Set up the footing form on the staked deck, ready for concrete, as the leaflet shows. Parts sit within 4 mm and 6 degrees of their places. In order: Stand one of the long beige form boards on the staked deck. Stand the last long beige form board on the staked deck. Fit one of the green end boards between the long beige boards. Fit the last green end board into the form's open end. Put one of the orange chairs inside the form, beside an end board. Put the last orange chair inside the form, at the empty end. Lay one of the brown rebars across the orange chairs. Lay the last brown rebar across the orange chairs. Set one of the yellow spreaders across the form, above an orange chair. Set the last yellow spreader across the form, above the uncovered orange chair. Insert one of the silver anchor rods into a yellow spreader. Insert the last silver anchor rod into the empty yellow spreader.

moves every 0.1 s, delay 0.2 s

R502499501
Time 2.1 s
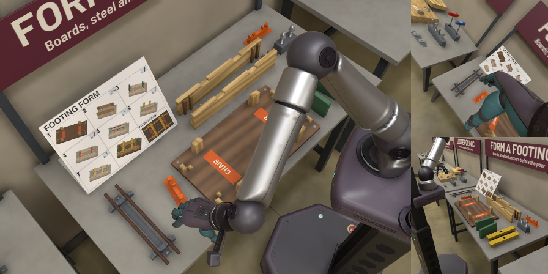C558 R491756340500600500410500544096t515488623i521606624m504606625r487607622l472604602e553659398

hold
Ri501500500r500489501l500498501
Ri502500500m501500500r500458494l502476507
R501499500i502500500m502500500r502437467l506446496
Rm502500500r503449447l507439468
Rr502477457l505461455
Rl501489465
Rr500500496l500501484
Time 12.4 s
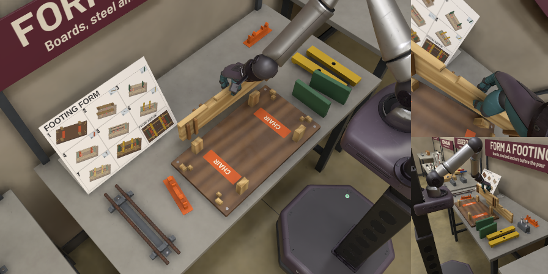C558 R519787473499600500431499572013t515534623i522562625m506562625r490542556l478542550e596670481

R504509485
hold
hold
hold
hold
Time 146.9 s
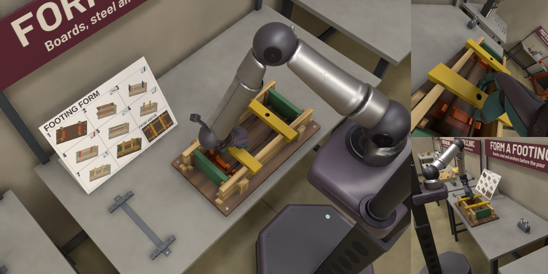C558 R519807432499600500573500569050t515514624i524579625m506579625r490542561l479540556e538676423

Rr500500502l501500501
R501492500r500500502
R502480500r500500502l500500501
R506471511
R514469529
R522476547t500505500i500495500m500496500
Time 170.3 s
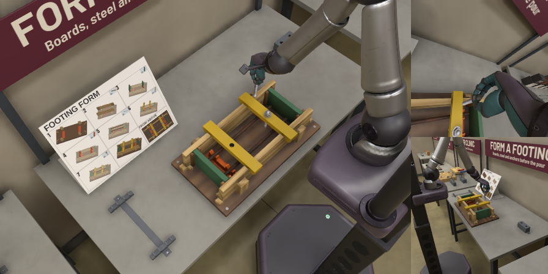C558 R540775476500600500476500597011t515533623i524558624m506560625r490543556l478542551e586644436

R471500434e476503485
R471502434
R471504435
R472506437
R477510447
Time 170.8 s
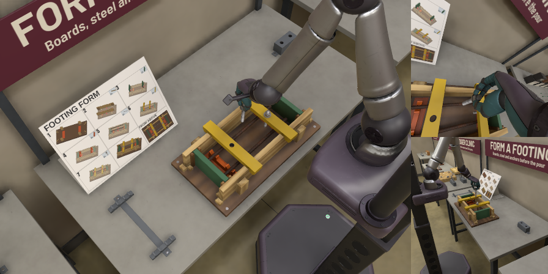C558 R527776449500600500475500597011t515533623i524558624m506560625r490543556l478542551e577645430

R483513459
R491511476
R496506488
R500502496
hold
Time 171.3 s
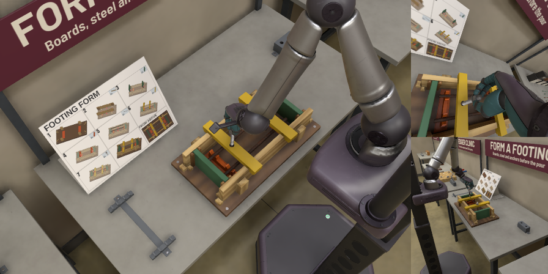C558 R519780431500600500475500597011t515533623i524558624m506560625r490543556l478542551e565650426

hold
hold
hold
hold
R503499502
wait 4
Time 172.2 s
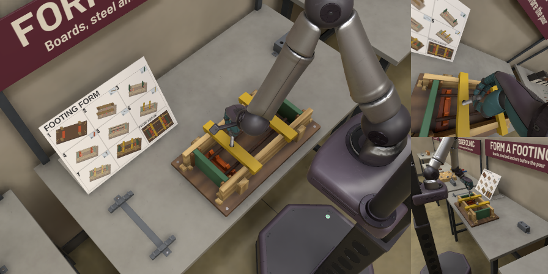C558 R519780431500600500475500597011t515533623i524558624m506560625r490543556l478542551e564651426

R501500501501500500500
R501501501502500500500
R501502501503500500500
R502503501504500500500
R502506501
R502509500502500499500t501518493i498493498m500488494
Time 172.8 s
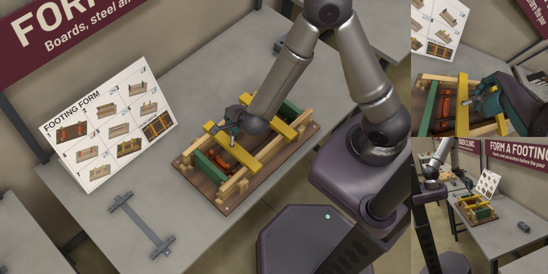C558 R519781432500600501475499597011t515533623i524558624m506560625r490543556l478542551e563651426

R502511500
R501511500
hold
hold
hold
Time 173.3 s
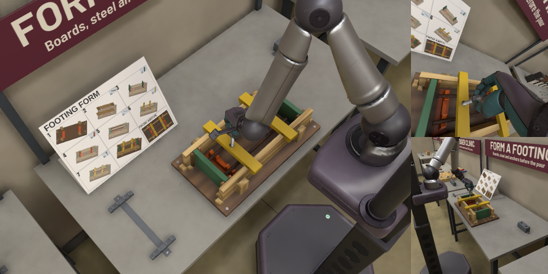C558 R519785432501600504475496597012t515533623i524558625m506560625r490543556l478542551e558655426

R502500500
hold
hold
R502507500500498501500
R502516500500497501500
R502525500500496501500
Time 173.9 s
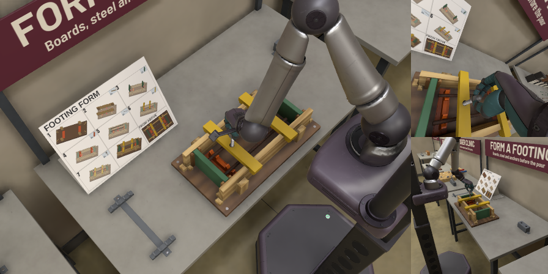C558 R519786432501600504475496597012t515533623i524558625m506560625r490543556l478542551e558655426

R501528500500496501500
R501527501500496502500
R502525500
R502522500
R502519500
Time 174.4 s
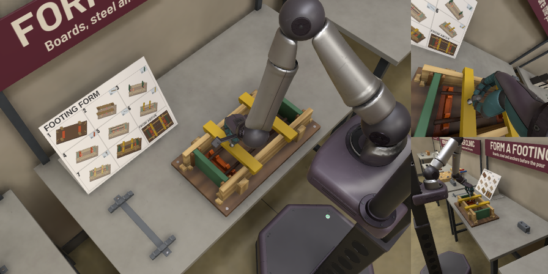C558 R519795432500600504470496595012t515533623i524558625m506560625r490543556l478542551e551663429

R501513500
hold
hold
R502501500
hold
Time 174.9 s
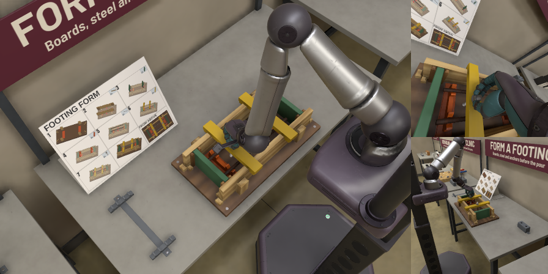C558 R519802432498600504469495595012t515532623i524557625m506560625r490543556l478542551e546669430

hold
Rt501510498i499497499m500494498
Rt500499500i500499500m500499500
Rt500498500i500502500m500502500
Rt500496500i500504500m500504500
Rt500491500i501512500m500511500r500499502l500499501
Rt500490500i500514500m500513501r501496504l501497503
Rt500489501i500509501m500509501r500499505l501498505
Rt500490501m500502500r500499503
Rm500499500r500501505l500500502
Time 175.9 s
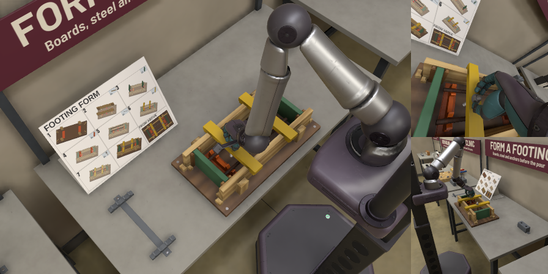C558 R519802432498600504469495595029t515526623i524568625m506570625r490541558l478540552e546669430

Rt500493501l500501503
Rt500494501
Rr500500502l500500503
R502496499t500496501
R502486499t500497501r500499501
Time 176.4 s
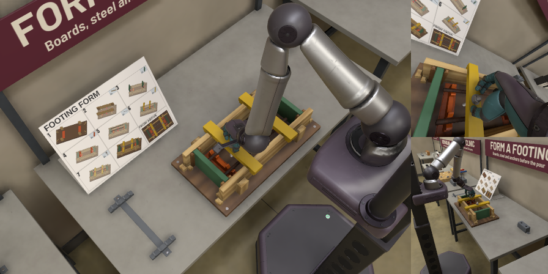C558 R519802432498600504469495595038t515519624i524572626m506572625r490541564l478540557e546669430

R502473499500500500500t500499501r500499501l501500501
R502458500t500505500
R505449497t500506499
R509445492t500506499
R515447486
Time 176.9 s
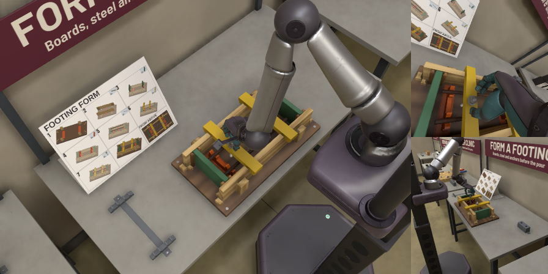C558 R519795432498600504469496595040t515517625i524572626m506572625r490540566l479539560e551663428

R520452481t500501500
R521461480t500488500i500512499m500512500
R519471481t500487500m500513500
R514481486i500510500
R509490492
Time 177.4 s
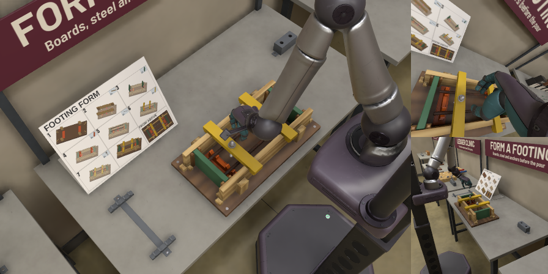C558 R524775426498600504469496595039t515520624i524574626m506574625r490540566l479539560e569645420

hold
hold
hold
hold
hold
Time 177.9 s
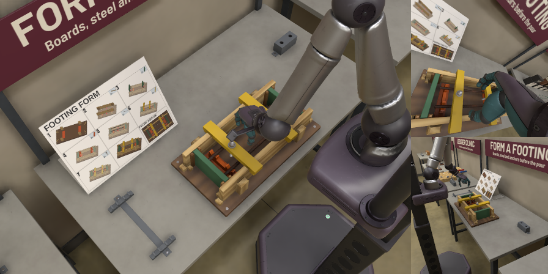C558 R528770423498600504469496595060t515509624i524584626m506585625r490540566l479539560e574641417

hold
hold
hold
hold
hold
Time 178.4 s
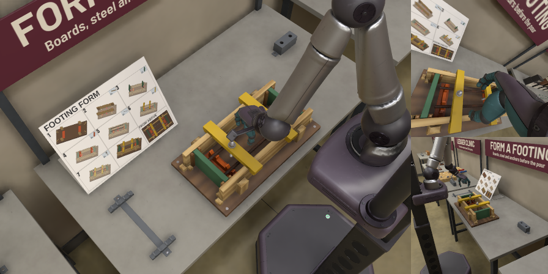C558 R528770423499600504469496595060t515509624i524584626m506585625r490540566l479539560e574641417

hold
hold
hold
hold
hold
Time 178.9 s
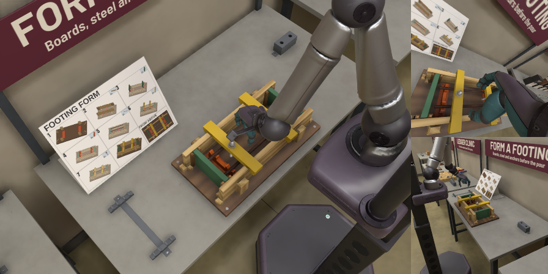C558 R528770423499600504469496595060t515509624i524584626m506585625r490540566l479539560e574641417

done
